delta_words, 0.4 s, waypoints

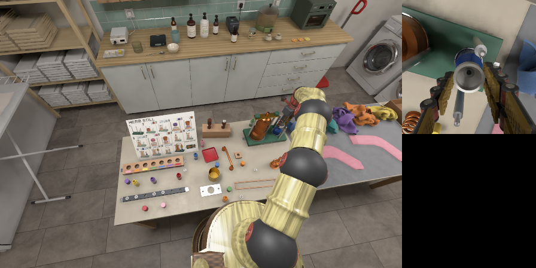R 557 953 686, 0 100 -1, 87 0 49, 45. Base. Camera 1895, 0 85 53, 100 0 0

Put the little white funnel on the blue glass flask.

R down 2 near 1 tipaway 0 open 15 B500500500
